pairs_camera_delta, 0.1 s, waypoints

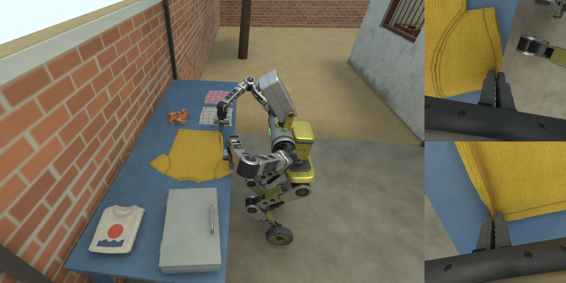R 66 -79 1613, -1 76 65, -99 -8 8, 3. L 118 156 1334, 0 76 65, 99 8 -9, 4. Base. Camera 1013, -1 -76 -65

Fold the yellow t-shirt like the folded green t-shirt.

R: position x=+34 y=+2 z=-3 rotation rx=-0.1 ry=+0.7 rz=-0.9 grip=-3 | L: position x=+33 y=+2 z=-3 rotation rx=-0.1 ry=+0.5 rz=-0.5 grip=+1
